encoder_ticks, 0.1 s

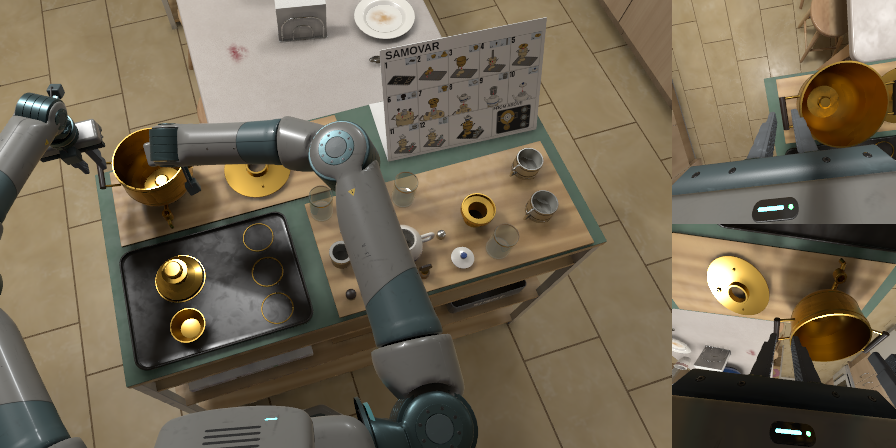R joints 97 5 -109 73 -109 65 -103, 804 30 198, 51 -2 -86, 3 100 -1, 28. L joints 94 22 -106 52 -83 72 -151, 839 246 185, 17 0 -98, 0 -100 0, 28. Torso joints 753. Base. Camera 52 -95 1294, 40 -12 -91, -29 -96 0
3147,2107,808,2874,807,2788,878,28,3119,2303,845,2636,1102,2871,332,28,753,0,0,2048

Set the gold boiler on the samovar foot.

3122,2100,824,2759,864,2763,741,28,3119,2305,845,2639,1101,2870,333,28,753,0,0,2048
